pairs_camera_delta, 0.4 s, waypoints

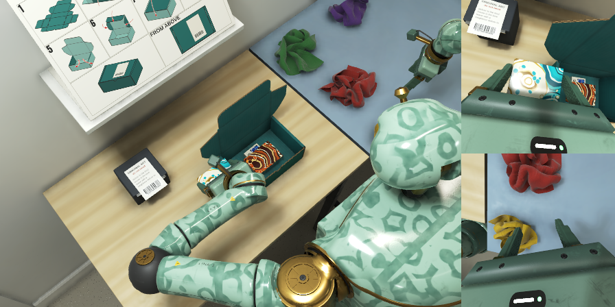R 542 -227 1340, -19 37 91, 41 -81 42, 67. L -38 59 1227, -39 -12 91, 78 -57 26, 99. Base. Camera 1253, -3 -45 -89

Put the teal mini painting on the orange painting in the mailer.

R: position x=+1 y=-1 z=+1 rotation rx=-0.1 ry=-0.1 rz=+0.0 | L: position x=+98 y=-65 z=+52 rotation rx=-0.1 ry=-0.2 rz=-0.5 grip=-3 | base forward=+0 left=+0 turn_left=+0.0
